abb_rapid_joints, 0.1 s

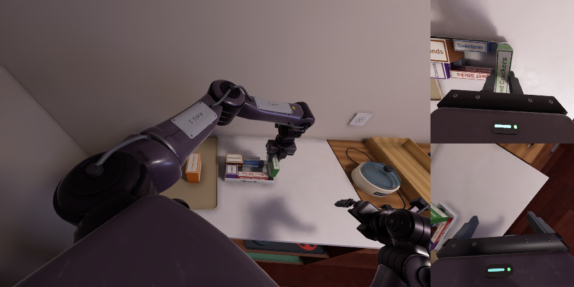R joints 9 -6 -5 108 -16 -91 27, 556 -127 198, 43 12 -90, -7 -98 -17, 110. L joints 88 19 -113 53 -68 8 -9, 624 204 133, 6 6 -100, 69 -73 0, 27. Torso joints 849. Base. Head 47 47. Camera 111 59 740, 46 50 -74, 73 -68 0
T_ROB_R: MoveAbsJ [9.4,-6.3,-4.5,107.6,-16.2,-91.4,26.8], vmax, fine, tool0;
T_ROB_R: g_MoveTo 110.0;
T_ROB_L: MoveAbsJ [87.9,19.2,-113.3,53.5,-68.5,7.5,-9.4], vmax, fine, tool0;
T_ROB_L: g_MoveTo 26.9;
Set_torso [849.3];
Set_base [0.0,0.0,0.0];
Set_head [47.2,47.1];

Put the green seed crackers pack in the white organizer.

T_ROB_R: MoveAbsJ [9.4,-6.3,-4.5,107.5,-16.2,-91.4,26.8], vmax, fine, tool0;
T_ROB_L: MoveAbsJ [87.3,18.9,-113.4,52.8,-68.0,7.5,-9.5], vmax, fine, tool0;
T_ROB_L: g_MoveTo 19.9;
Set_base [-0.1,-0.1,0.0];
